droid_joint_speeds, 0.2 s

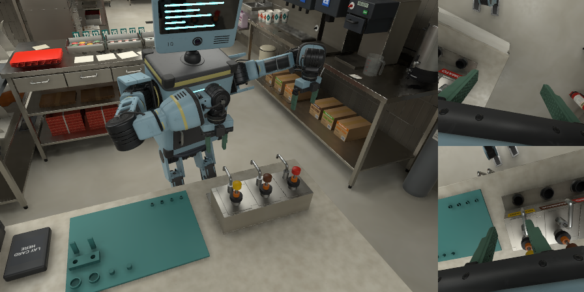R joints 112 29 -79 112 104 -101 97, 376 -93 263, 1 0 -100, 22 98 0, 50. L joints 133 75 -96 117 -71 108 -135, 342 383 296, 0 0 -100, 0 100 0, 110. Torso joints 501. Base. Camera 1089 -547 906, -67 44 -60, 54 84 2

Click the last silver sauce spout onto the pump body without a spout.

[0.00, 0.02, 0.01, 0.05, 0.01, 0.01, 0.04, 0.55, 0.00, 0.00, 0.00, 0.00, 0.00, 0.00, 0.00, 0.00, 0.000, 0.000, 0.000, 0.00]
